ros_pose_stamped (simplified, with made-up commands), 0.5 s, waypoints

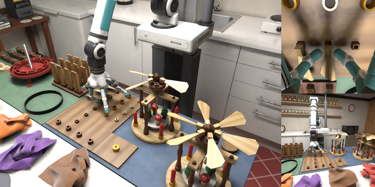R 547 -51 875, 0 0 -100, 59 -81 0, 158, tips 0 -118 127, 112 -36 129, 12 16 147, -72 99 125, -19 -6 147. Base. Camera 1142 616 1509, -66 -49 -57, -58 81 -2
pose: {position: {x: 0.5472, y: -0.0506, z: 0.8750}, orientation: {x: 0.950, y: 0.312, z: 0.000, w: 0.001}}
gripper: {position: 0.1576}
thumb: {thumb_x: 0.0000, thumb_y: -0.1183, thumb_z: 0.1267}
index: {index_x: 0.1118, index_y: -0.0363, index_z: 0.1295}
middle: {middle_x: 0.0117, middle_y: 0.0157, middle_z: 0.1471}
ring: {ring_x: -0.0721, ring_y: 0.0990, ring_z: 0.1254}
little: {little_x: -0.0192, little_y: -0.0062, little_z: 0.1468}
base: {forward: 0.0000, left: 0.0000, turn_left: 0.000}

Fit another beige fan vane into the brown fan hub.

pose: {position: {x: 0.5472, y: -0.0511, z: 0.8750}, orientation: {x: 0.950, y: 0.312, z: 0.001, w: 0.001}}
gripper: {position: 0.1519}
thumb: {thumb_x: 0.0000, thumb_y: -0.1184, thumb_z: 0.1266}
index: {index_x: 0.1118, index_y: -0.0362, index_z: 0.1296}
middle: {middle_x: 0.0058, middle_y: 0.0081, middle_z: 0.1465}
ring: {ring_x: -0.0726, ring_y: 0.0994, ring_z: 0.1249}
little: {little_x: -0.0096, little_y: -0.0036, little_z: 0.1462}
